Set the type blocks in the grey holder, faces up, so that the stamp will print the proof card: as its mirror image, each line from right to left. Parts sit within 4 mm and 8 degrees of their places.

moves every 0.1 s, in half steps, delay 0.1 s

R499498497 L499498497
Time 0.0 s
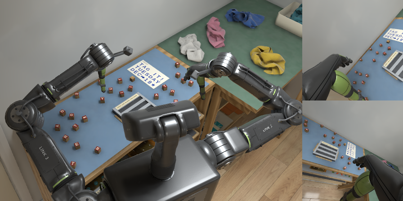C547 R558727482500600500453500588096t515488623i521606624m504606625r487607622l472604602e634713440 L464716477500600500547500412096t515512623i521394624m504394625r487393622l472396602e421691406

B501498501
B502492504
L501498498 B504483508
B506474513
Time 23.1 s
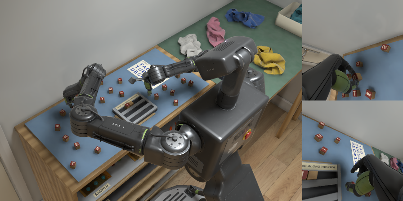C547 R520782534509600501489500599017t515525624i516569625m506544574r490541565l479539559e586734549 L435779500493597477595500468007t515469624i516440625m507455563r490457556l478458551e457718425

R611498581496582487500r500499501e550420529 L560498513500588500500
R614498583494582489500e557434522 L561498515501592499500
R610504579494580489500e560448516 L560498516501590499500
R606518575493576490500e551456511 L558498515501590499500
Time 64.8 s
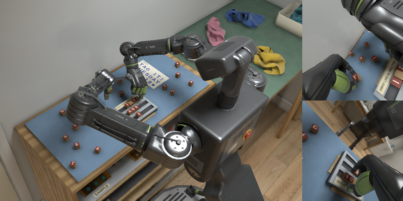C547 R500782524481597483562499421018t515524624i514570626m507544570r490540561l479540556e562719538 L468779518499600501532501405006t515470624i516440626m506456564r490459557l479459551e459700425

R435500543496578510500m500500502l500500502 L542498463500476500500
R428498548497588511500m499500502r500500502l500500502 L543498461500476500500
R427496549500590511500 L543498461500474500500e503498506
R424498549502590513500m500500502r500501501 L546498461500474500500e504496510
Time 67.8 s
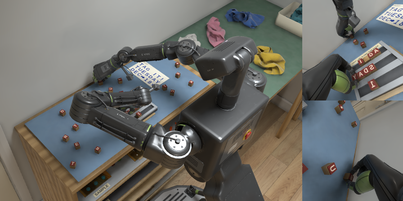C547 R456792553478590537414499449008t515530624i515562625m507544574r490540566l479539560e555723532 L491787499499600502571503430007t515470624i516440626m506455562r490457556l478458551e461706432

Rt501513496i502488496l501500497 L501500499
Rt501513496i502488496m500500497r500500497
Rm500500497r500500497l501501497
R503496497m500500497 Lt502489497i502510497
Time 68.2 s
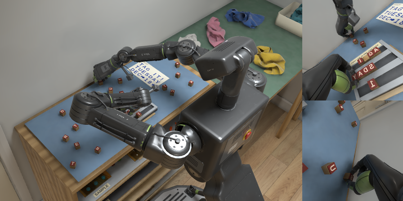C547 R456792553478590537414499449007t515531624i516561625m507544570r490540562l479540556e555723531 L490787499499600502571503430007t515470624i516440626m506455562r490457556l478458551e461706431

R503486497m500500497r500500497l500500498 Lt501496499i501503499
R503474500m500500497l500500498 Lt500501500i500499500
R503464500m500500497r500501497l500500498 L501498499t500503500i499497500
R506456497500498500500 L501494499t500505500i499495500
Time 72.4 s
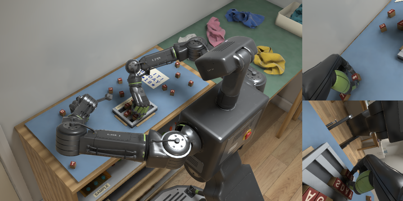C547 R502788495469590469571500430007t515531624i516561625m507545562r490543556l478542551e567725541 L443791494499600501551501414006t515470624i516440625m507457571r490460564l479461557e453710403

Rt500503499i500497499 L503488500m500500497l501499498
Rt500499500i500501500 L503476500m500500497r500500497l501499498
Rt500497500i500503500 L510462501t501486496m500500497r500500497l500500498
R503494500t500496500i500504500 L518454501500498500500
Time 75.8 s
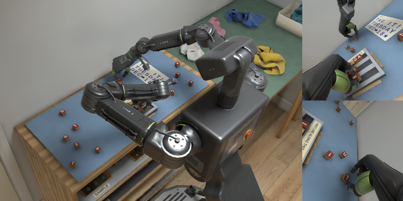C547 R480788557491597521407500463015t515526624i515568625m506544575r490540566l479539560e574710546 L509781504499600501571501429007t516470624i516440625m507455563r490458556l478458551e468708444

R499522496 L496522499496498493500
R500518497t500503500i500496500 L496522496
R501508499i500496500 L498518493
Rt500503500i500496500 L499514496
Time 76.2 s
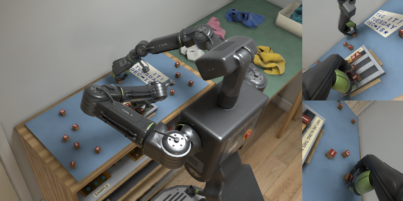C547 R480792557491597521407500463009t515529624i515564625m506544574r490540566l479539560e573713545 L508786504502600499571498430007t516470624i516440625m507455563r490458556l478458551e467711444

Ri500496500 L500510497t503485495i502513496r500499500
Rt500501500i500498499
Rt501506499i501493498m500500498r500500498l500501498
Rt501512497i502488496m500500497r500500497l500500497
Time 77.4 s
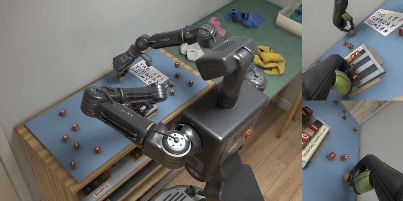C547 R483781554484597518425500433007t515531624i516560625m506544567r490541558l479540553e576712547 L508785503502600499571498430017t516476624i516431625m507456566r490458558l478459553e467711443

R538482467499412499500m500500497l500501498 L496472493500502500500m499502508r500501504l500501504e494476489
R541496461500406500500m500500497r499501498 L490476487500504500500m499501507
R542500457499406499500 L483488480500506500500m500500506r500500502l500500502
R542498457500406497500 L476494473500510500500m500500502
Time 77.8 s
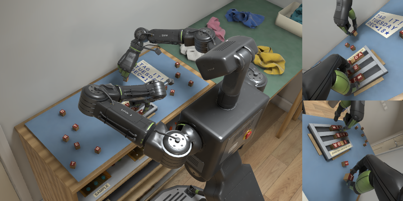C547 R490779547476597505477500403007t515531624i516560625m506544564r490541557l479540552e572718545 L506781501502600499569498428016t515475624i515431625m506457573r490459562l478460556e465707439

R543498458500406497500i502488496m500501499r500502499l500501499 L470498465500514500500m500499502r500500502
R543500461500406497500 L461498457500516500500r500500502l500500502
R541500467500406497500 L454498450501518501500e469488420
R534498471500406497500 L448498444501522501500r500500502
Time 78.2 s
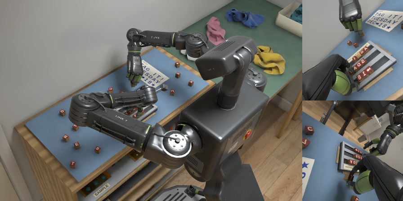C547 R499780539478597488546500411007t515531624i516561625m507545563r490543556l478541551e562719538 L497781492501600499560498420016t515475624i515431625m506456574r490459564l478460559e458705425

R528498477501406496500 L443498438500524500500l501501501
R525498483503406497500 L440500433500526500500r500501501
R517496488501406499500e456486454 L440498433500526500500
R508498494501404499500e456480451 L438498434500526500500
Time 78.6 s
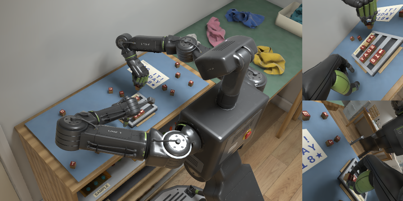C547 R504780535491597477593500463007t515531624i516561625m507545563r490543556l478541551e552718529 L484782478501600499544499410016t515475624i515431625m506456574r490460566l479461560e454705397

R501496499501406499500 L440498436500526500500e514516368
R496496501501406499500e478490471 L440496436501526501500e524528372
R492500500501406499500e493502487 L440498436500524503500e531530385
R491500497501408499500e506508508 L440500436499526501500e537532399
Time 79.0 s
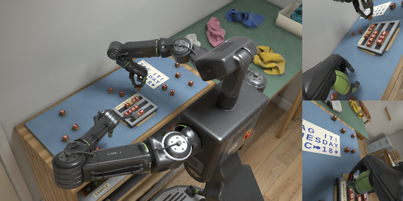C547 R503779535509597478594499534007t515531624i516561625m507545563r490543556l478541551e548715524 L470781464500600500526500403016t515475624i515431625m506456574r490460566l479461560e459710369

R491500494501408499500e514510520 L440498436500526500500e540524416
R490496493500408500500 L440498436501526501500
R491496489500406500500e519460518 L440498436500528503500
R497498486501406501500e521448521 L443498436499528501500
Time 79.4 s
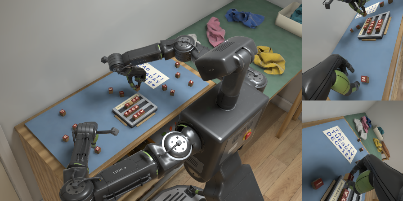C547 R501779534521597489549499587007t515531624i516561625m507545563r490543556l478541551e552712529 L455782449500600500507500400016t515475624i515431625m506456574r490460566l479461560e468715353

R505498483500408500500e531456528 L448496441500524500500
R511498480501408499500e540468533 L453498448501522501500
R515500479500408500500e550478540 L458498457499520501500
R520500477500410500500e551480539 L467504465499516501500
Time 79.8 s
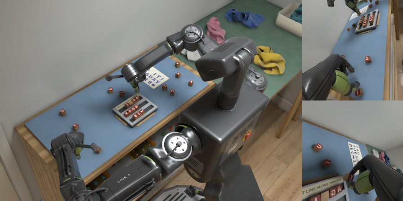C547 R503780530523597506480499598007t515531624i516561625m507545563r490543556l478541551e561704536 L444782438499600501490500400016t515475624i515431625m506456574r490460566l479461560e471716348

R520496477500414500500 L474514472500512500500
R517502480500428500500 L483520478500510500500
R513510487500450500500 L490520485
R510510493499474499500 L496514493
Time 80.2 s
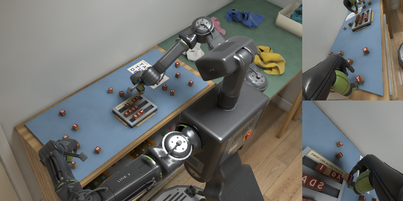C547 R506781527517597518432498574007t515531624i516561625m507545563r490543556l478541551e570700542 L439786433499600501483501401016t515475624i515431625m506456574r490460566l479461560e471716348

R506504497499490499500
hold
L503496500
hold
hold
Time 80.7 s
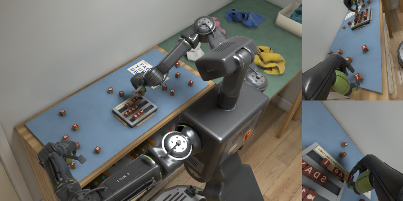C547 R506781527516597518429499571007t515531624i516561625m507545563r490543556l478541551e571700543 L439787432499600501483501401016t515475624i515431625m506456574r490460566l479461560e471716349

hold
R504498504 L504496501500502500500
L506496503
R503498503
Rt503514495
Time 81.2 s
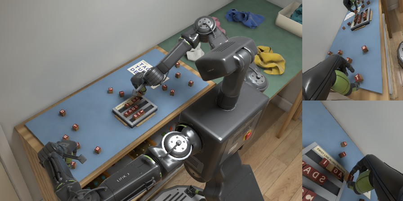C547 R506781527516597518429499571007t515531624i516561625m507545563r490543556l478541551e572700543 L440786433499600501482501402016t515475624i515431625m506456574r490460566l479461560e471716349

hold
Lt500497500i500502500
R503504500496502499500 L503508500t500496500i500504500
R503512500491504494500 L503522503
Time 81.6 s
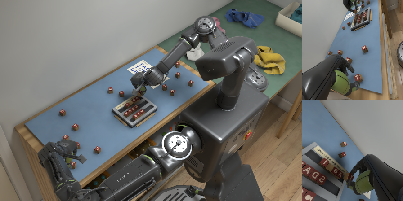C547 R506782527517597517430500571007t516531624i516561625m507545563r490543556l478541551e572701543 L440787433499600501482501402014t515473624i515432625m506456574r490460566l479461560e471716349

R499514499t500514496 L501522504t500497500i500504500
R496512496497502497500 L501514501t500497500i500504500
R499512496 L503506500t500497500
R501514496 Lt500497500i500504500
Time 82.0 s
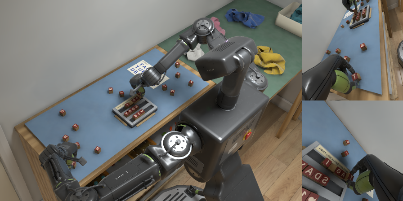C547 R506785527520597513431505572007t515531624i516561625m507545563r490543556l478541551e570703543 L439791433500600501482501402008t515470624i515436625m506456574r490460566l479461560e470716350

R504516499 Lt500501500i500501500
R504514501 Lt500495499i500505499m500500499l500500499
Lt501490497i502510497m500500497r500500497l500500497
R503500500 Lt501486496i502513496l501500497
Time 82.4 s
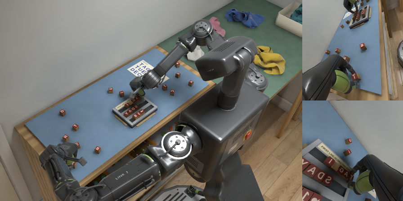C547 R506788527520597513431505572007t515531624i516561625m507545563r490543556l478541551e570705543 L439791433499600501482501402007t515469624i515438625m506456573r490460565l479461559e470716350

Lm500500497
Lt501487496i502513496m500500497r500500497l501499497
Rt501512497i502490497 L503496500m500500497
Rt500505499i500496499 L503488500m500500497r500500497
Rt500499500i500501500 L504478501m500500497r499500497l500500498
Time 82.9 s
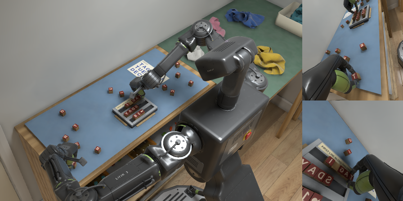C547 R506788526520597513431505572007t515531624i516561625m507545563r490543556l478541551e570705543 L440791433499600501482500402006t515468624i516438625m506456569r491460561l479460555e470716350

Rt500497500i499503500 L510466513500496500500
R503494500t500495500i500504500 L520456531501490501500m500500497r500499497l500500498
R501488501i500504500 L539454558500480500500
R501480501t500498500i500504500m500500502r500499502l500499501 L555460581500470500500m500500497l500499498
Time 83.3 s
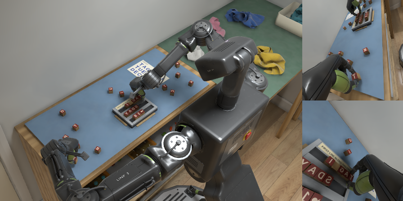C547 R506787526520597513431505572014t515526624i515565625m507545563r490543556l478541551e570704543 L444783440499600501491501400006t515468624i516438625m506456565r491460557l479460552e470716350

R509476503500498503500t500499500i500503500m500501504r500496504l501498505 L561470595500464500500
R518476504499494504500m500498507r500499505l500499504 L561484595500464500500t502487496m500499498r499499499
R526480508497490503500t500499500m500498508r500499503l500499503 L561494593500464500500e457494570
R544486515496484504500m500499506r500501505l500499504 L563496595503462500500e456514588
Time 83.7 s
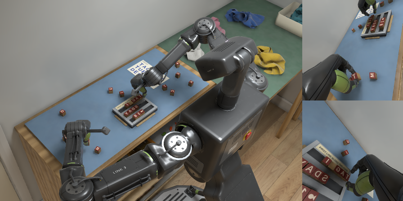C547 R509783528518598513428504569015t515526624i515568625m507543570r490541560l478540555e575701545 L457779461499600500516500401006t516468624i516438625m506455563r490459556l479459551e462713363

R570494523493474507500m500500504l501499504 L566498601503460500500r500498499l500499500e455522609
R588498530490468510500l501500504 L568498608503458500500
R602498536486462511500m500500502r500500502 L576496619501454501500
R609504537486460511500 L578496623501454501500
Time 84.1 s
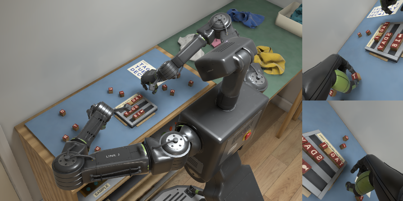C547 R523782533510599510416503554016t515525624i515568625m507543573r490541564l479539559e604701553 L469779481499600501542501409006t516468624i516438625m506455563r490457556l478458551e453717393

R608514535485460510500r500499501e689544495 L576498619503454500500e514514689
R591520530486466509500r500499501e661556478 L565500600503460500500e530510661
R563520522492476506500e606546475 L548506569501474501500
R534514511496486501500e558526484 L526510536500486500500
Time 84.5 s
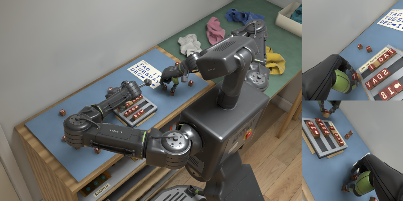C547 R544786540500600501404500529016t515525624i515568625m507543574r490540566l479539560e638711550 L485779506499600502568502427006t516468624i516438625m506455563r490457556l478458551e458720427

R513504501 L506506511501494499500
R501498499500498500500 L500500500503498500500
R500500497
hold
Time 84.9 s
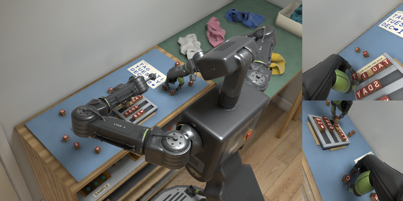C547 R546787541500600499403500524016t515525624i515568625m507543574r490540566l479539560e641712549 L487781509499600502571502430006t516468624i516438625m506455563r490457556l478458551e459721429

hold
L500498497
R499498496 L497500494
L494500494
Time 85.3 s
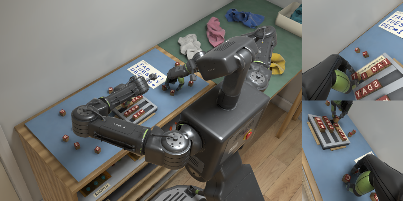C547 R547787541500600499403500524016t515525624i515568625m507543574r490540566l479539560e641712549 L487781509499600502571503430006t516468624i516438625m506455563r490457556l478458551e459721429

hold
L500498497
hold
R500500497t500502500i500497500
R500510497500498500500t500504500i500495500 L501508496500498500500
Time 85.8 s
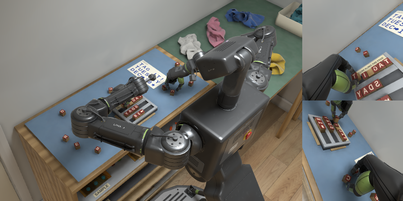C547 R546787541500600499403500524016t515525624i515568625m507543574r490540566l479539560e641712549 L487781509499600502571503430006t516468624i516438625m506455563r490457556l478458551e459721429

R499520499500496500500 L503518494
R497520500t500503500i500495500 L504522496
R499514499501498499500t500503500i500495500 L503520500
Rt500503500i500495500 L504516501
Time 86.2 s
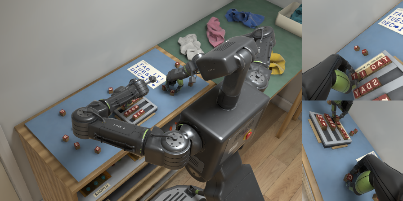C547 R546791541500600499403500522009t515529624i515563626m507543574r490540566l479539560e639714550 L487785509499600502572502430006t516468624i516438625m506455563r490457556l478458551e460724430

R500500497t500499500i500498499 L504512501
Rt500505499i501493498m500500499r500500499l500500499 L503508500
Rt501511497i502489496m500500497r500500497l500500497
Rt501515496i502487496l501500497
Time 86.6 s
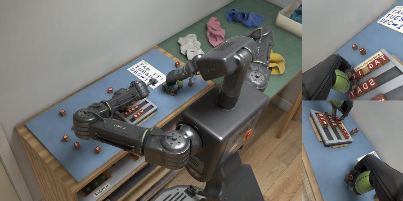C547 R546792541500600500402500522008t515529624i516560625m507544573r490540565l479539559e639714550 L488788509498600502572503430006t516468624i516438625m506455563r490457556l478458551e460726430

Ri502488496m500500497r500500497
Rt501514496i502487496m500500497r500500497l501501498
Rm500500497l500500498
Rm500500497r500500497l500500498
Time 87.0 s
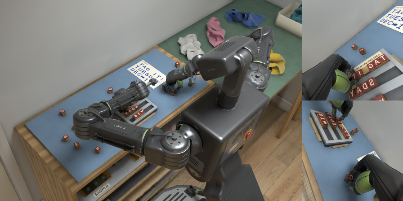C547 R546792541500600500402500522007t515530624i516560625m507544570r490540562l479540556e639714550 L488788509499600502572503430006t516468624i516438625m506455563r490457556l478458551e460726430

R499496496m500500497r500500497l500500498
hold
Rm500500497r500501497l500501498
hold
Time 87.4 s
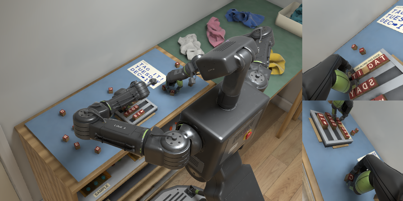C547 R546792541500600500402500522007t515530624i516560625m507544567r490540559l479540553e639714550 L488788509499600502572503430006t516468624i516438625m506455563r490457556l478458551e460726430

Rm500500497l500501498
R500494497 Lt501492498i500508498
R500484497t502514496m500501498r499501499l500501499 Lt500499500i500501500
R499472496 Lt500502500i500498500
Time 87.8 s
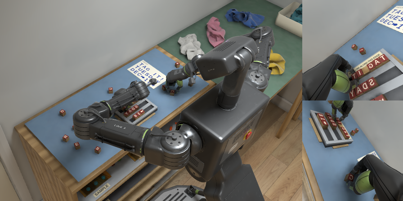C547 R546791540500600500402500522007t515530624i516560625m507544564r491541557l478541551e639713550 L488788509499600502572502430007t516468624i516438625m506455563r490457556l478458551e460726430

R494462492500504500500 L500496497t500504500i501497500
R487456485500508500500r500502499 L500490497t500505500i500496500
R476454473500512500500 L500480497i500497500
R464462462500516500500 L494474492501500501500i500497500m500501505r500501502l500500502
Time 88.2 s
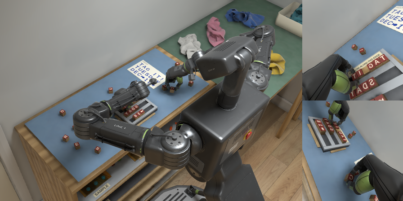C547 R544783538500600499403500526007t515530624i516560625m507545563r490543556l478542551e637711550 L488786509499600502572502430013t516472624i516434626m506455563r490457556l478458551e460725430

R454478452501520501500e425488519 L483472480500502503500i499498500m500501506r500502506l500501503
R450492445501524501500e407492521 L464476459496506504500t499501500m500500506r500502504e480476455
R447498443500526500500 L440486430492510506500t499501500m500500506r500503504l501502505e472474420
R446498441500526500500 L420494408490514507500m500501505r500501505l500501503e470474387
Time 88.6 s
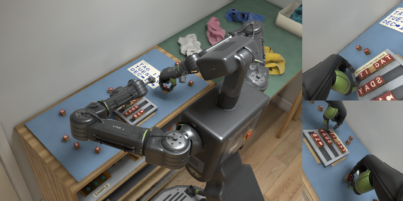C547 R534779528500600500409500541007t515530624i516560625m507545563r490543556l478542551e618709554 L482781503496600500569503428015t515474624i515431626m506456569r490459560l478459554e456720420

R446498441501526501500 L410498395489516509500l500500503e477478369
R447498443501526501500 L405498391490516510500m500500502l500500502e490482362
R448498444500528500500 L405498391490516510500r500500502
R453496448500526500500 L407502392489516511500r500500501
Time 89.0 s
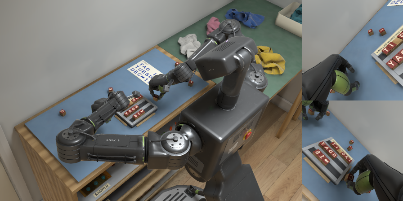C547 R522780516500600501419499558007t515530624i516560625m507545563r490543556l478542551e592711553 L461781480488599493560502420015t515474624i515431626m507457573r490460565l478460558e454716389

R461498457501520501500 L414514399492516511500l501500501
R471502466501514501500 L425522413493514510500m500500501
R481508479499510501500 L450520440494508509500
R491512492499506501500 L473514468496504504500l500501501
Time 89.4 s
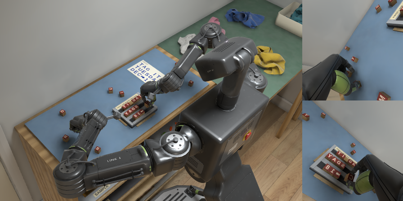C547 R513780507499600501428499569007t515530624i516560625m507545563r490543556l478542551e578713548 L443785459480597489551501414015t515474624i515431626m507456574r490460566l479460559e459717368

R499508499 L490506487
Le500496500
hold
hold
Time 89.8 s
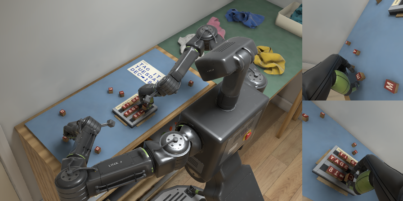C547 R512781507499600501429499571007t515530624i516560625m507545563r490543556l478542551e576714547 L440786456479597488550500413015t515474624i515431626m507457574r490460566l479461560e460717367

hold
hold
R506498503 L506498503
hold
hold
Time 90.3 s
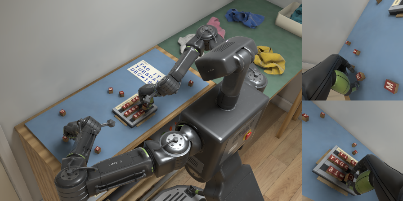C547 R513782507499600501429499571007t515530624i516560625m507545563r490543556l478542551e577714548 L441787456479597488550501414015t515474624i515431626m507457574r490460566l479461560e459717368

R503498500
hold
Lt500497501i500504500
R503508500 L501508501500502500500t500496500i500506500
R504520501499500499500 L501520504t500495500i500506500
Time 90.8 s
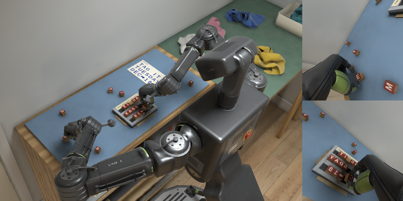C547 R513782507499600501429499571007t515530624i516560625m507545563r490543556l478542551e577714548 L441787457479597488550500413012t515473625i515434626m507457574r490460566l479461560e459717368

R503524500 L501520504500502503500t500495500i500506500
R500520497 L501514501t500496500i500506500
R499516496 L501506499500500500500t500499500i501506500
R500514497 Lt501496498i501506498m500500499
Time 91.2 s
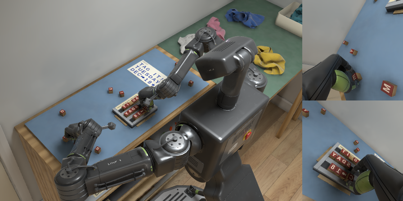C547 R513787506500600500429500571007t515530624i516560625m507545563r490543556l478542551e576717547 L440791457478597489549501413008t515470625i515438627m507456574r490460566l479461560e459718369

R501508499 Lt502489497i502510496m500500497r500499498l500500498
Lt502483495i502514494r500500497l501500497
Li502513495m500500497
Li502514495m500500497r500500497l501499497
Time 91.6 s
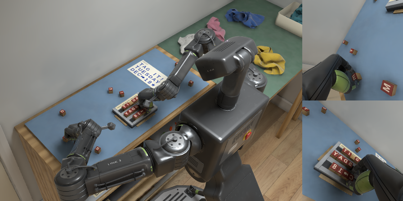C547 R512789506500600500429500571007t515530624i516560625m507545563r490543556l478542551e576718547 L440791457478597489549501413006t515469624i516440625m507456572r490460563l479461557e459718369

Rt501512497i502489497 Lm500500497r500500497
Rt501505499i501495499 L503488500m500500497l501500498
Rt500499500i500501500 L504478501m500500497r500500497l500500498
R503496500t500497500i499502500 L510466507500508500500
